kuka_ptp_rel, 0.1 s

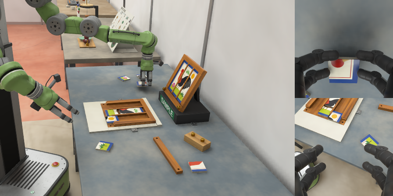R joints 43 -10 70 53 107 -146 70, 500 -343 945, 40 58 -71, 82 -57 0, 70, tips 18 -43 146, 18 43 145, -18 43 146, -18 -43 145. L joints 8 35 45 9 34 -107 135, 650 279 827, 0 0 -100, 33 -94 0, 24, tips 18 25 130, 18 -15 128, -18 -31 132, -18 31 131. Torso joints 671. Base. Camera 994 -1252 1510, -19 88 -44, 97 24 7

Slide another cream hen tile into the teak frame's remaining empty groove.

R: GRIP(69.5)
L: PTP_REL {A1 -1.39, A2 -3.17, A3 5.19, A4 0.27, A5 1.45, A6 -2.84, A7 -1.89}
L: GRIP(37.1)
L: SET_middle({middle_x 0.0, middle_y 1.0, middle_z 0.1})
L: SET_ring({ring_x 0.0, ring_y -1.0, ring_z 0.1})
